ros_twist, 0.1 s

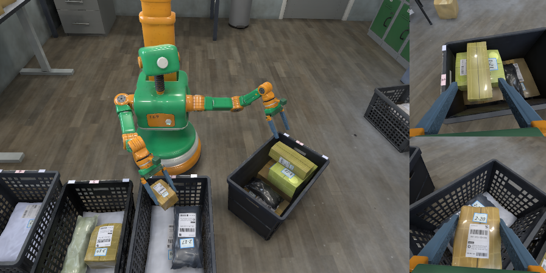R 532 46 376, 51 45 -74, 68 -73 2, 74. L 197 593 398, 49 42 -76, 65 -76 -1, 80. Camera 1095 147 1268, -70 5 -71, 4 100 4

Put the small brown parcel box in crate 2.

right_twist: {linear: {x: -0.023, y: 0.192, z: -0.124}, angular: {x: 0.06, y: 0.03, z: 0.24}}
right_gripper: {position: 0.071}
left_twist: {linear: {x: 0.000, y: 0.000, z: 0.000}, angular: {x: 0.00, y: 0.00, z: 0.00}}
left_gripper: {position: 0.080}
